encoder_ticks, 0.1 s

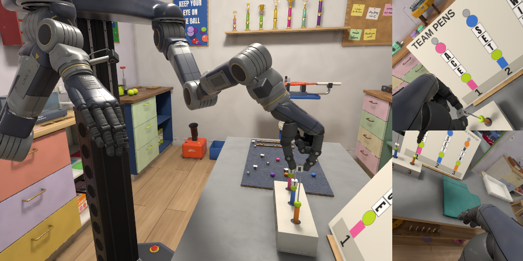R joints 83 29 -75 140 29 -104 18, 355 -240 250, 0 0 -100, 100 0 0, 96, tips 15 -12 123, 21 106 124, 4 106 125, -13 107 122, -28 104 102. L joints -22 56 -7 50 -23 -82 53, 663 25 191, 0 0 -100, -89 -45 0, 4, tips 15 -33 124, 16 -59 126, 6 -44 73, -10 -40 65, -21 -39 58. Torso joints 667. Base. Camera 826 -493 412, -64 72 -28, 75 66 -2
2990,2378,1197,3641,2375,862,2254,96,15,-12,123,21,106,124,4,106,125,-13,107,122,-28,104,102,1798,2682,1966,2612,1783,1114,2646,4,15,-33,124,16,-59,126,6,-44,73,-10,-40,65,-21,-39,58,667,0,0,2048

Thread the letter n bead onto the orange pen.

2990,2378,1197,3641,2375,862,2254,96,15,-12,123,21,106,124,4,106,125,-13,107,122,-28,104,102,1797,2686,1966,2589,1782,1132,2654,0,15,-35,124,16,-57,125,6,-44,73,-10,-40,65,-21,-39,59,667,0,0,2048
